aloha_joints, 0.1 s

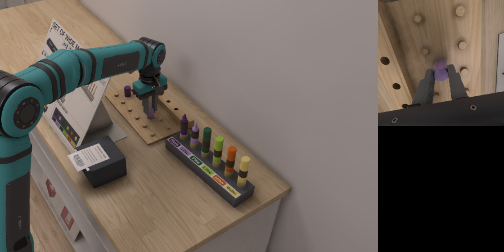R joints -23 10 100 0 70 -68, 687 271 50, 0 0 -100, -100 -2 0, 24. Base. Camera 61 -710 971, 48 59 -65, 80 -60 5
[-0.409, 0.174, 1.739, 0.000, 1.225, -1.186, 0.21, 0.000, 0.000, 0.000]

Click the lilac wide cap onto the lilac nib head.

[-0.406, 0.160, 1.701, 0.000, 1.277, -1.189, 0.00, 0.000, 0.000, 0.000]
